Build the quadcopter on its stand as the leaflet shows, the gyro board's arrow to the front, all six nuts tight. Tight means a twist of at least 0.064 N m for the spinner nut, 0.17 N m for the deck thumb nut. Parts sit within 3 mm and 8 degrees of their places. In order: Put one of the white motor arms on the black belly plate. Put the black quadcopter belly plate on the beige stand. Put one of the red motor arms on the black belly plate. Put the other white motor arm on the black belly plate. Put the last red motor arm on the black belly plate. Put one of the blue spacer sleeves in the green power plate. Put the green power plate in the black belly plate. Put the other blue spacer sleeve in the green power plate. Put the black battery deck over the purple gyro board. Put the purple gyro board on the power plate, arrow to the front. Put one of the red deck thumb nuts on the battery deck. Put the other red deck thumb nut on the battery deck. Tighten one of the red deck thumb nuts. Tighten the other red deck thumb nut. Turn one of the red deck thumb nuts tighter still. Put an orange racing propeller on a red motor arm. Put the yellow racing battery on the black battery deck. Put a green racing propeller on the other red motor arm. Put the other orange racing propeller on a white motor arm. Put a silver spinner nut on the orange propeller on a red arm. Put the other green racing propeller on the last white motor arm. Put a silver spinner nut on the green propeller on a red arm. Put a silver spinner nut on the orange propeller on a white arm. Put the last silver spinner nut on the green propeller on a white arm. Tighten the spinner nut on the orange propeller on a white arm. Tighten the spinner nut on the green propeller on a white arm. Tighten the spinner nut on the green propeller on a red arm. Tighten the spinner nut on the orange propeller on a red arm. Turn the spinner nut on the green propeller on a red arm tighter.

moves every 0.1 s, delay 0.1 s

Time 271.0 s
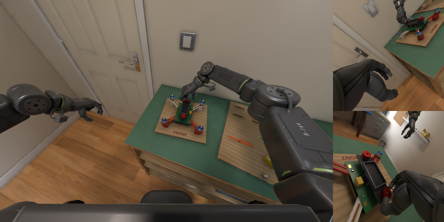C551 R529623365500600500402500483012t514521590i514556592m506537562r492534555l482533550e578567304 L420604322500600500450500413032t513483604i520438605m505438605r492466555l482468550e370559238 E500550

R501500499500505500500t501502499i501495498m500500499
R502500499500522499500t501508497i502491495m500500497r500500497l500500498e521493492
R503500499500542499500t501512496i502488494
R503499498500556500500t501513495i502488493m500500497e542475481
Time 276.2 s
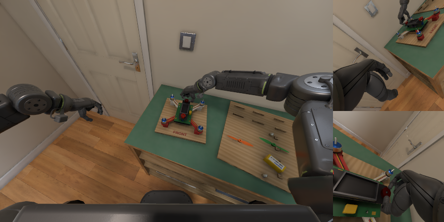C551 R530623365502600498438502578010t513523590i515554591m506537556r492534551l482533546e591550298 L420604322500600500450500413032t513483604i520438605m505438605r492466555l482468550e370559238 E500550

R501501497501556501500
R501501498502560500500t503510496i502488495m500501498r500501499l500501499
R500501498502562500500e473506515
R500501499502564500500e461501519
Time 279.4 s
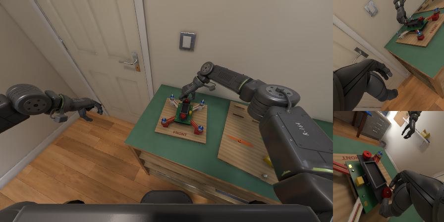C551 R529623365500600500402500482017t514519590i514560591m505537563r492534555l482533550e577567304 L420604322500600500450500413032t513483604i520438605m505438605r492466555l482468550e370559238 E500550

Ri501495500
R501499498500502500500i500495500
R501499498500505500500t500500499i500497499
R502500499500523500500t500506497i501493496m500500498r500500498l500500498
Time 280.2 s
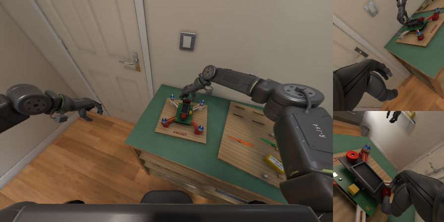C551 R529623366503600500406503534010t513523590i515555590m506537560r492534553l482533548e590559299 L420604322500600500450500413032t513483604i520438605m505438605r492466555l482468550e370559238 E500550

R501500497501553502500t502512496i501488496m500500497r500500498l500500498e497451498
R501501496500549502500i502488495r500500498l500500498e493468501
R501501496500552501500e494489502
R501501497500556501500t503512494i502487494m500500498r500500498l500501498
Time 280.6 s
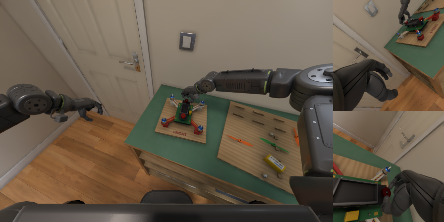C551 R530623365501600499445502584010t513523590i515555591m506537557r492534550l482533546e590547298 L420604322500600500450500413032t513483604i520438605m505438605r492466555l482468550e370559238 E500550

R500501498501561500500
R500501498502564500500e470507516
R500501498502565500500t503513494m500501498r499501499l500501499e459503519
R499502498501566499500e448495519
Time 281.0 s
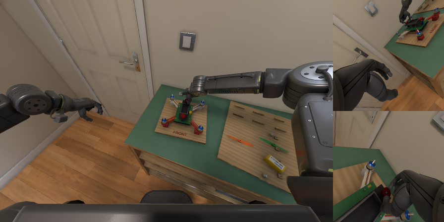C551 R530623365500600498515502599010t514523590i515554591m506537555r492534549l482534544e582548303 L420604322500600500450500413032t513483604i520438605m505438605r492466555l482468550e370559238 E500550

R499502498500566499500e436488518
R499502499500562499500t502511495i502489495e437490514
R500501500501543499500t501504499i501496499
R500501500501518499500t500499500i500501500m500500501
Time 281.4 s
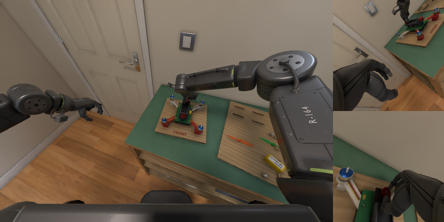C550 R530623365499600499579502562010t514523590i515554591m506538553r491535548l482535543e564545308 L420604322500600500450500413032t513483604i520438605m505438605r492466555l482468550e370559239 E500550

R501501500500485499500t500498500
R502501501500459499500t501497500i500502500
R502501500500442500500t500497500i499503500
R501500499500435500500t499495501i499504500e555507485
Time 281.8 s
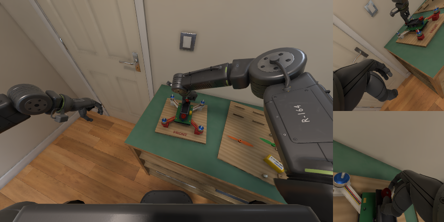C551 R530623365500600500566501575013t514521590i515556591m506538554r491535548l482535543e571543305 L420604322500600500450500413032t513483604i520438605m505438605r492466555l482468550e370559238 E500550

R501500498500434500500t499496500
R501499499500434501500t500498500i500503500m500499502r500500502l500500501
R501499500500437501500m500499504l500500503e537511484
R501499500500440501500t501501500m500500505r500499505l500499503
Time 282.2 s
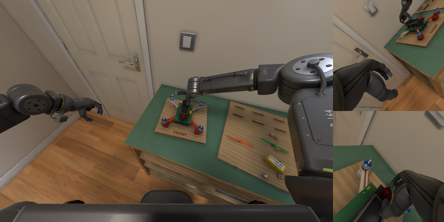C551 R529624365501600498493502600019t513517590i514560591m506537555r491535549l482535544e586546300 L420604322500600500450500413032t513483604i520438605m505438605r492466555l482468550e369559238 E500550

R501498500501445501500m500500505l501498503
R501498501502448502500m500500504r500500503l501498503
R500498502502450502500r500500502l500499503
R500499502501445502500r500500502
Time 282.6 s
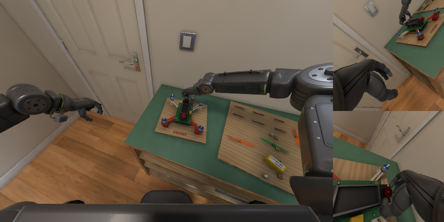C551 R530623365502600499428503570018t514518590i514561591m506537562r491534554l482532549e592552298 L420604322500600500450500413032t513483604i520438605m505438605r492466555l482468550e370559238 E500550

R500499500500440502500l500500501e484543510
R499499499500435502500
R498499498500436503500
R498499497500453503500
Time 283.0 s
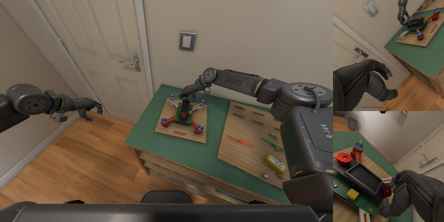C551 R529623366502600500401502513018t514518590i514561591m506537562r491534555l482532550e583565302 L420603322500600500450500413032t513483604i520438605m505438605r492466555l482468550e369559238 E500550

R499499497500475502500
hold
hold
hold
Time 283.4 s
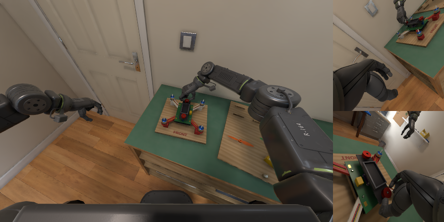C551 R529623365500600500402500481018t514518590i514561591m506537562r491534555l482532550e577567304 L420603322500600500450500413032t513483604i520438605m505438605r492466555l482468550e370559238 E500550

hold
hold
hold
R501500499
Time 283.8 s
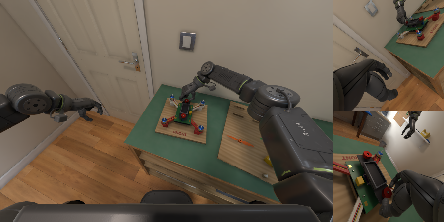C551 R529623365500600500402500481018t514518590i514561591m506537562r491534555l482532550e577567304 L420604322500600500450500413032t513483604i520438605m505438605r492466555l482468550e370559238 E500550

hold
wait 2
R501494499
R501487499e500491500
R501482499
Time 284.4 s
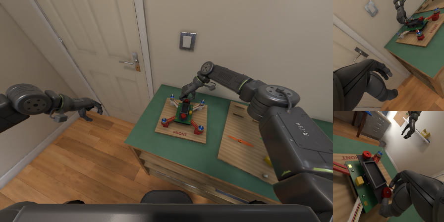C551 R529621365500600500402500481018t514518590i514561591m506537562r491534555l482532550e577566304 L420604322500600500450500413032t513483604i520438605m505438605r492466555l482468550e370559238 E500550

R501479499
R500474498
R501470499
R501471498
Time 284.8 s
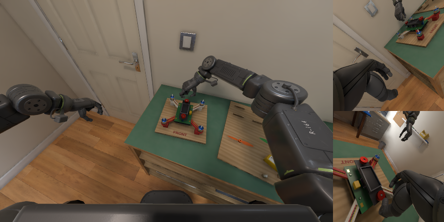C551 R529614365500600500402500481018t514518590i514561591m506537562r491534555l482532550e579562304 L420604322500600500450500413032t513483604i520438605m505438605r492466555l482468550e370559238 E500550

R501476498
R501485498
R501493499
hold
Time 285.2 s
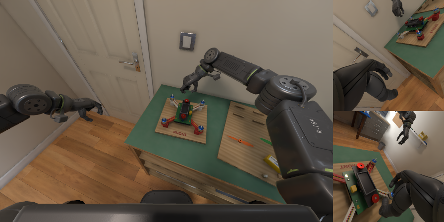C551 R529608365500600500402500481018t514518590i514561591m506537562r491534555l482532550e579559304 L420604322500600500450500413032t513483604i520438605m505438605r492466555l482468550e370559238 E500550

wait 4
R501499498
hold
R501499498
hold
hold
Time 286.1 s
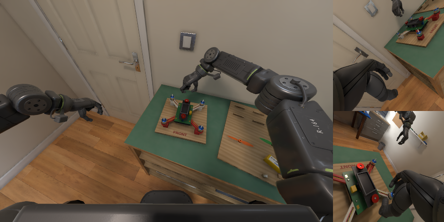C551 R529608365500600500402500481018t514518590i514561591m506537562r491534555l482532550e579559304 L420604322500600500450500413032t513483604i520438605m505438605r492466555l482468550e370559238 E500550

Rt500500501i499501502m500500501
Rt500496507i500507509m499500510
Rt500486513i501518514m498511529
Rt499476512i503524511m499537540
Rt499477506i505519504m500549532
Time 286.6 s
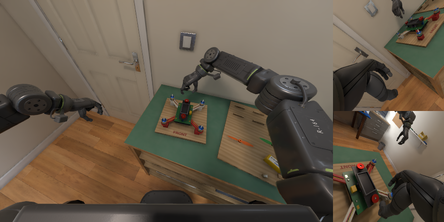C551 R529608365500600500402500481046t514505603i515579605m504547591r491534555l482532550e579559304 L420604322500600500450500413032t513483604i520438605m505438605r492466555l482468550e370559238 E500550

Rt499485500i505509500m502540514
Ri504503499m502522501
hold
hold
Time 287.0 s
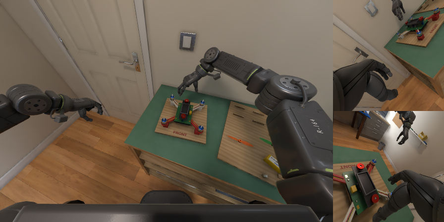C551 R529608365500600500402500481081t513490603i520586605m506588605r491534555l482532550e579559304 L420604322500600500450500413032t513483604i520438605m505438605r492466555l482468550e370559238 E500550

R504499490500498500500t500505501i500496500m500493500
R507499479500495500500t500511501i500491500m500487500e518496493
R512499464500491500500t500512501i500491499m500487500e532495486
R516499451500488500500t500512500m500488500e539496480
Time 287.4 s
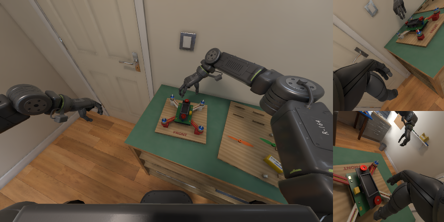C551 R531608359500600500403501476065t513499605i520576606m506578605r491534555l482532550e585558301 L420604322500600500450500413032t513483604i520438605m505438605r492466555l482468550e370559238 E500550

R519500443500486500500t500511500i500494499m500488500e542493475
R520500439500485500500t500512500i500490500m500493500e541489472
R520501437499484500500t500505500i500494500m500495500e537491472
R519505438498484500500t500504500i500495500m500497500e534497471
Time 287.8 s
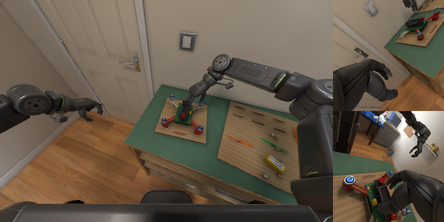C551 R537607340501600502408501460043t513512605i520568605m506567605r491534555l482532550e600555292 L420604322500600500450500413032t513483604i520438605m505438605r492466555l482468550e370559238 E500550

R518514444498486500500i500499500m500498500e528506475
R515524453499488500500t500511499i500494500m500495499r500500499l500501499e521511479
R511529468499492500500t499500500i500499500m499500500r500500501l500500501e513512487
R506527482t500510498i500494499m500495499r500500499l501500500e505509495
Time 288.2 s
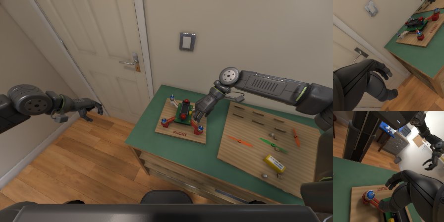C551 R542616323501600501415501447034t513517604i520564605m505564605r491534555l482533550e609557284 L420604322500600500450500413032t513483604i520438605m505438605r492466555l482468550e369559238 E500550

R502517492t500496500i500501500m500502501r500500501l501500501e501505499
R501508497499499500500
hold
Rm500501500
